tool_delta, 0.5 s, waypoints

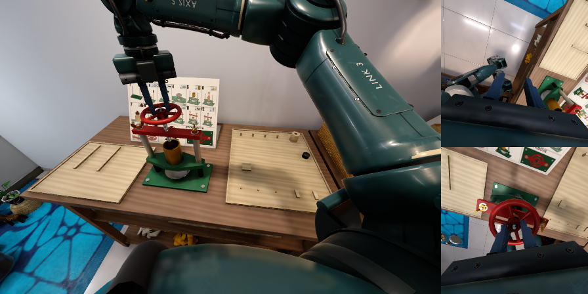R -158 180 353, 1 100 0, 92 -1 38, 26. L -368 165 78, 0 100 0, 1 0 100, 42. Base. Head -24 42. Camera 465, 0 67 74, 100 0 0

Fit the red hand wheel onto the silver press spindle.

R499500510500500500512 L500500500
